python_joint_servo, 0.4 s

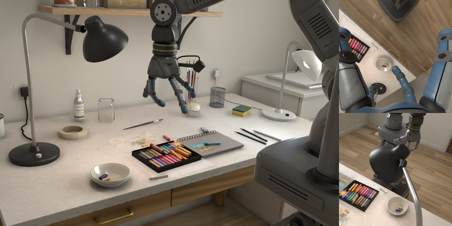R joints -43 30 85 0 65 -48, 334 290 293, 0 0 -100, -1 100 0, 82, tips 0 -97 106, 96 0 108, 0 -2 117, -86 0 116. Torso joints 278. Camera -402 767 560, 79 -53 -31, -55 -84 5
arm.servo_j([-0.743, 0.531, 1.482, 0.002, 1.132, -0.837])
arm.gripper.move(0.082)
arm.move_thumb(0.000, -0.097, 0.106)
arm.move_index(0.096, 0.000, 0.108)
arm.move_middle(0.000, -0.002, 0.117)
arm.move_ring(-0.086, 0.000, 0.116)
torso.move(0.278)

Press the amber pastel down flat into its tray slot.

arm.servo_j([-0.587, 0.580, 1.585, -0.010, 0.960, -1.030])
arm.move_thumb(0.000, -0.098, 0.105)
arm.move_index(0.098, 0.000, 0.106)
arm.move_ring(-0.085, 0.000, 0.116)
